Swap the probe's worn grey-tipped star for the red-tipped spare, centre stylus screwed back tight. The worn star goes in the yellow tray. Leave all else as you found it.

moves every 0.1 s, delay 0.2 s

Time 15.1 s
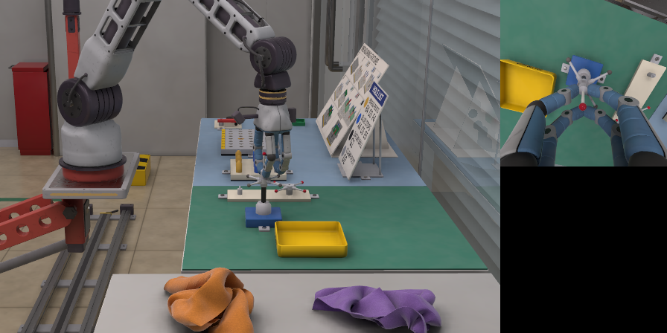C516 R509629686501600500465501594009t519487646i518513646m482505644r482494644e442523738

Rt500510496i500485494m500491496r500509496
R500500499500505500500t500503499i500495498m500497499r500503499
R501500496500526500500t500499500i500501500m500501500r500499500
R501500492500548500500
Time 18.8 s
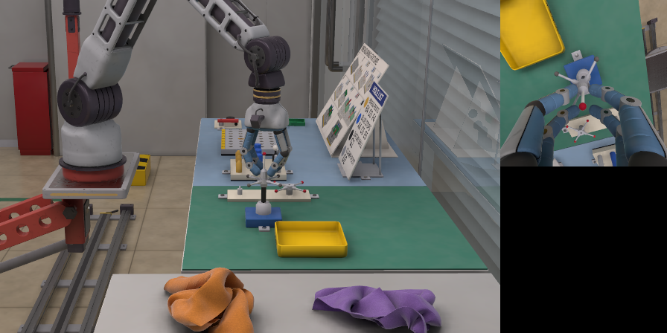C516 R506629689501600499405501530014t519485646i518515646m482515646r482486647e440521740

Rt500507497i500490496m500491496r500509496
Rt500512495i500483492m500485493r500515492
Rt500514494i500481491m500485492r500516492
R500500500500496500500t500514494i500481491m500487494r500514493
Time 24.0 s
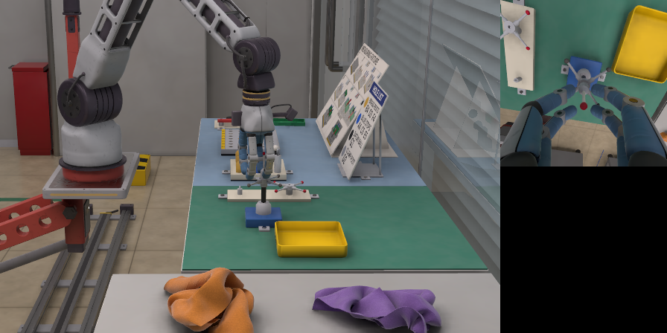C516 R500629684500600500513500401022t519481647i518519646m482518646r482481646e437520738

R504500508500561500500
R506500507500561500500
R507500506500561499500
R509500505500561499500
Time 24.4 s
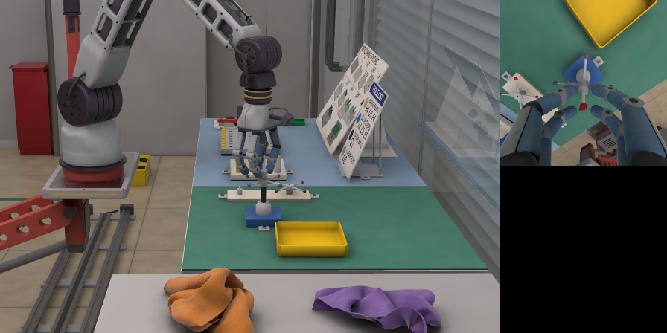C516 R501629688500600500431500428022t519481647i518519646m482518646r482481646e437520740

R510500502500561500500
R509501500500556500500
R505500499500536500500
hold
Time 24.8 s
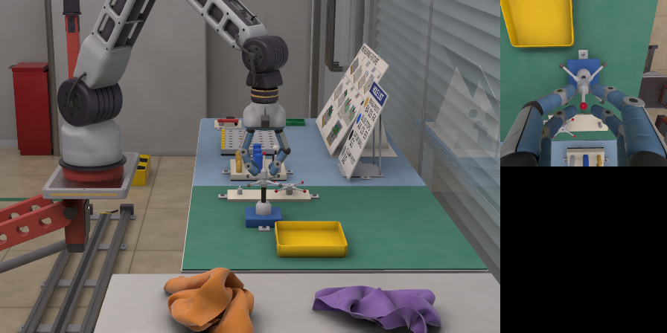C516 R505629689500600499402500518022t519481647i518519646m482518646r482481646e440521740

hold
R500500500500500500500
hold
Rt500502500i500499500m500499500r500501500
Rt500505500i500495500m500496500r500504500
hold
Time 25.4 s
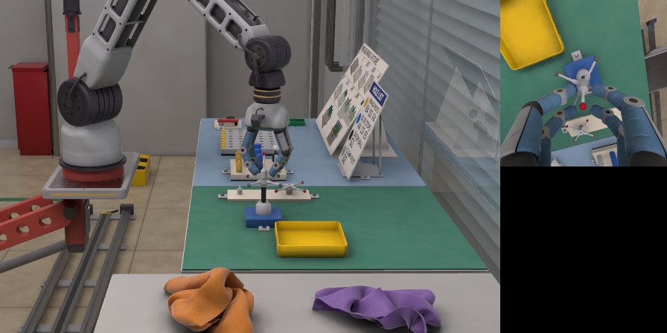C516 R506628689500600499405500530022t519481647i518519646m482518646r482481646e440521740

Rt500505500i500495500m500496500r500504500
Rt500505500i500495500m500496500r500504500
Rt500499500i500495500m500496500r500504500
Rt500499499i500500499m500496500r500504500
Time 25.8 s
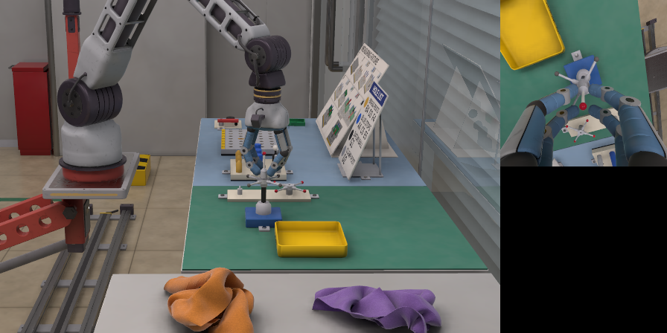C516 R506628689500600499405500530013t519486647i518515647m482514646r482485646e440521740

Rt500507497i500493497m500495498r500505498
Rt500513496i500486494m500488495r500511495
Rt500516494i500480491m500484491r500516492
R499500500500496500500i500480491m500487493
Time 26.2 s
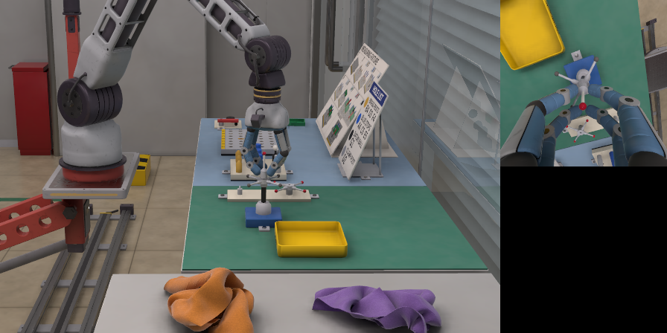C516 R506629689500600499405500530011t519486646i518514646m482509645r482491645e440521740

R496500501500475500500t500515493i500480491m500488494
R492500501500453500500
R491500499500442500500
R491500497500439500500
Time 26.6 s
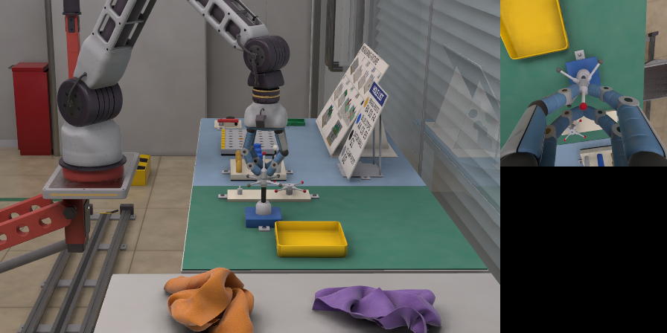C516 R504629689501600499400501495010t519488646i518513646m482505643r482494644e439520740

R491500495500439501500
R493500493500439501500
R494500492500439500500
R496500491500439500500
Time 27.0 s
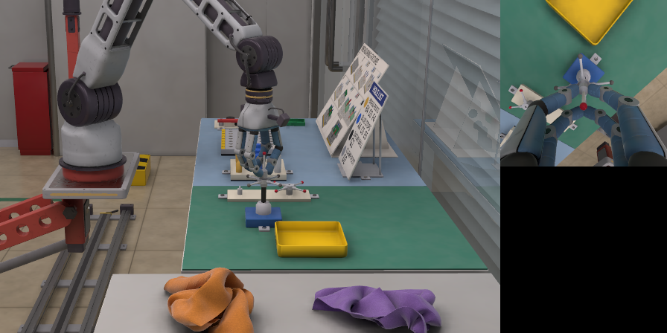C516 R501629688500600499433500426009t519488646i518513646m482505643r482494644e437520740

R498500490500439500500
R501500490500439501500
R503500491499439500500
R505500492499439500500
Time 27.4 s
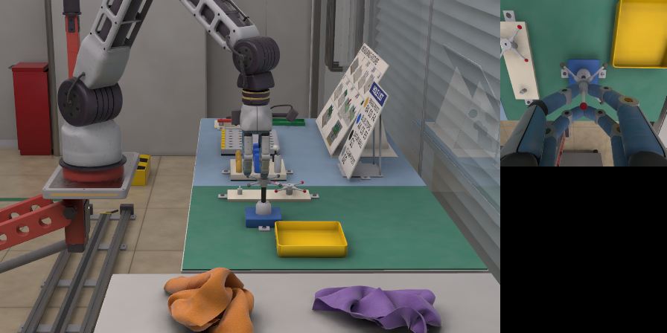C516 R500628684501600500516500401010t519488646i518513646m482505643r482494644e437520738

R506500493500439500500
R508500495500439501500
R509500496500439500500
R510500499500439500500
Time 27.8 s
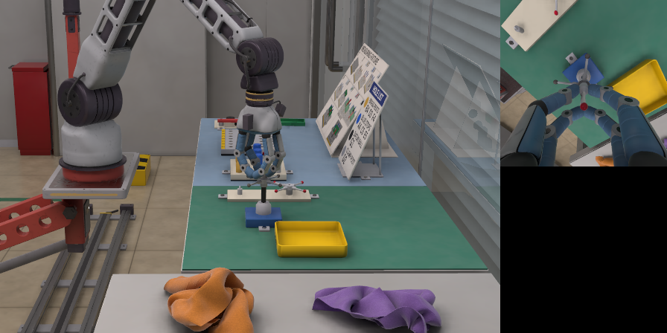C516 R502628681501600500587499451010t519488646i518513646m482505643r482494644e439522736

R510500501499439500500
R509500503499439500500
R508500505500439500500
R507500507500439501500
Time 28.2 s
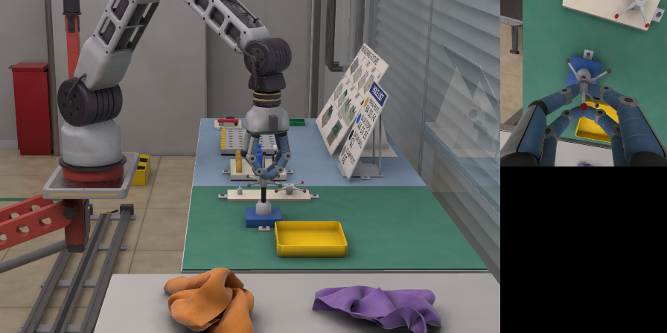C516 R506628680501600499593500538009t519488646i518513646m482505643r482494644e441524735

R505500508500439500500
R503500509500439500500
R501500510500439500500
R499500509500443500500
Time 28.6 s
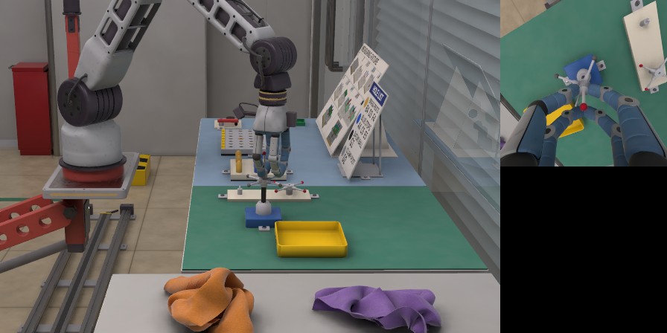C516 R509628683501600500528500596009t519488646i518513646m482505643r482494644e443524736

R499500506500464500500
hold
R500500500500498500500
hold
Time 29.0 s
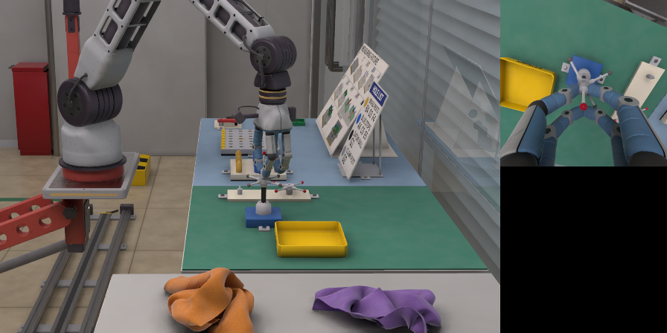C516 R509628686501600500463500593009t519488646i518513646m482505643r482494644e442523738

hold
Rt500511496i501484493m500491496r500509496
R500500500500505500500t500504499i500494498m500497499r500503499
R501500496500526500500t500499500i500501500m500501500r500499500
R501500492500548500500
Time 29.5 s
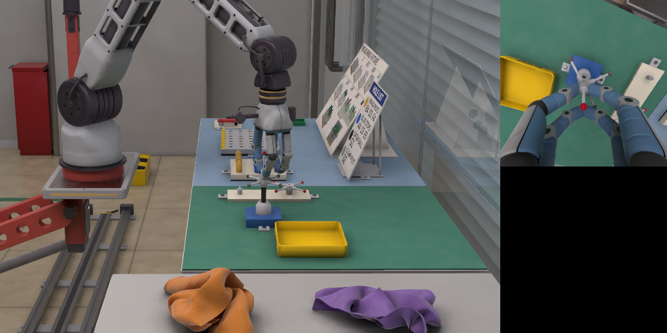C516 R509628686501600500464500593010t519488647i518513646m482505644r482494644e442523738

R500501490500559500500i500501500r500499500
R498500491500560500500t500499500m500501500r500499500
R496500492500561500500t500497500i500502500m500503500r500497500
R494500493500561500500t500494500i500505500m500507501r500494501
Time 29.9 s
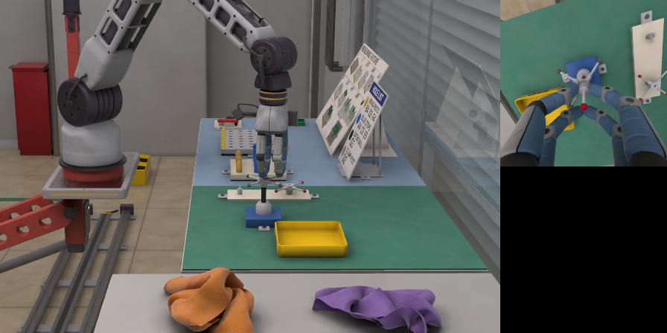C516 R509628683500600500532500595014t519486647i518516647m482507644r482492644e443524736

R492500494500561499500t500496500m500509502r500492502
R491500496500561499500i500502500m500508502r500493502
R490499498500561500500m500506502r500495502
R491500500500560500500r500497501
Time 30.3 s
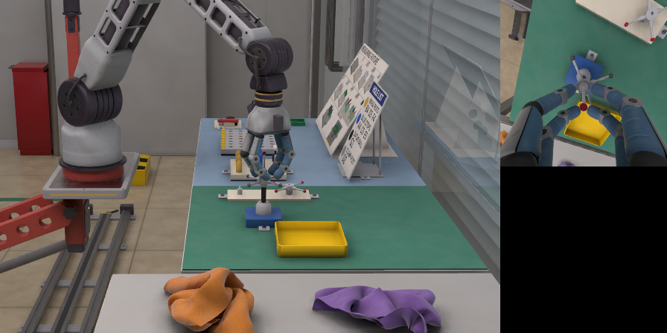C516 R505628680501600499597499524023t519481647i518520647m482515646r482485646e441523735

R491500502500560500500
R492500505500561500500r500498500
R492500506500561500500r500499500
R494500508500561499500
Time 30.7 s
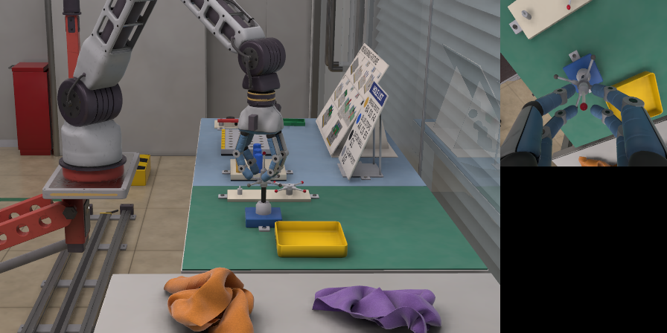C516 R502628681500600499586499448023t519481647i518519647m482518647r482482647e439522736

R496500509500561499500
R498500510500561500500
R500500509500561500500
R502500509500561500500
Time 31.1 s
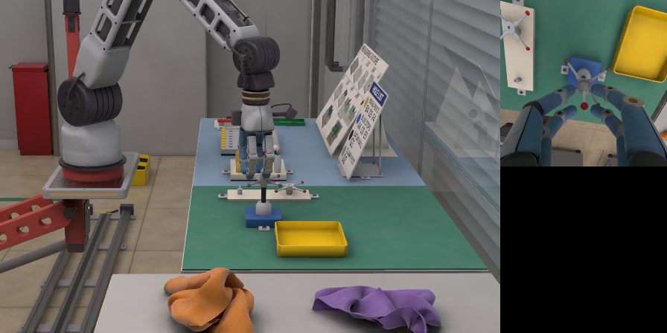C516 R500628684501600499513499401023t519481647i518519647m482518647r482481647e437520738

R504500509500560499500
R506501507500560499500
R508500506501561500500
R509500504501561500500
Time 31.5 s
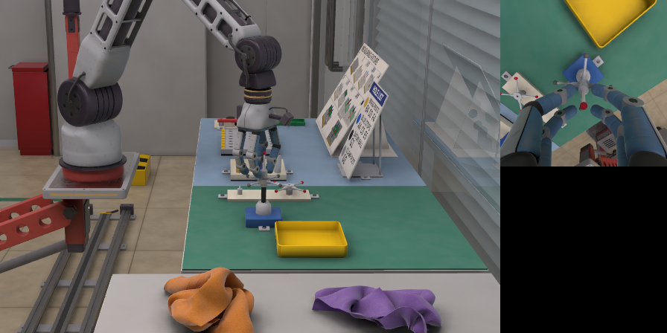C516 R501628688501600499431500428023t519481647i518519647m482518647r482481647e437519740

R510500502500561500500
R509500500500557500500
R506500499500536500500
hold
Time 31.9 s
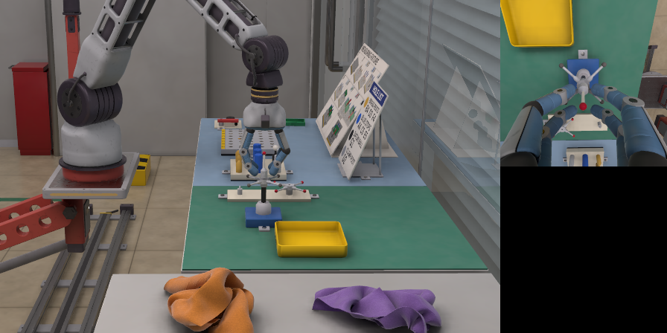C516 R505629689500600500400500509023t519481647i518519647m482518647r482481647e439520740

R500500500500502500500
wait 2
Rt500502500i500498500m500498500r500502500
Rt500506500i500495500m500495500r500505500
Ri500495500m500495500
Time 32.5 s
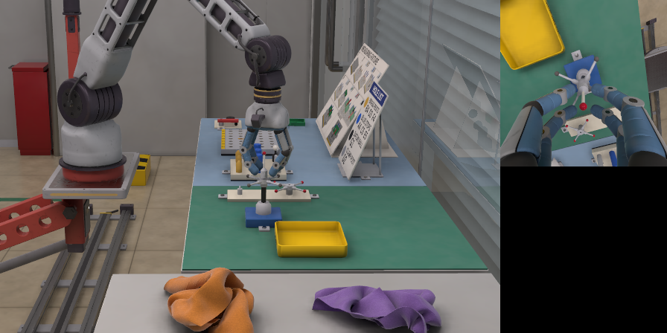C516 R506628689500600500405500530022t519481647i518519647m482518647r482481647e440521740

Rt500506500i500495500m500495500r500505500
Rt500501500i500494500m500495500r500505500
Rt500504498i500495498m500495498r500504498
Rt500509496i500488495m500489495r500510495
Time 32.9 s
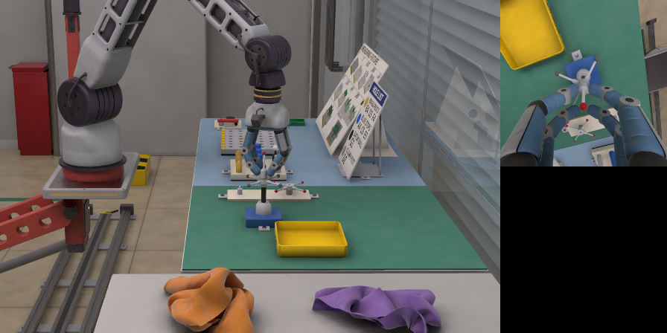C516 R506628689500600500405500530013t519486647i518515647m482513647r482487647e440521740

Rt500515493i500481490m500484491r500516491
R499500500500496500500m500486493r500514493
R496500501500475500500t500515493i500481491m500488494
R493499501500453500500r500512495
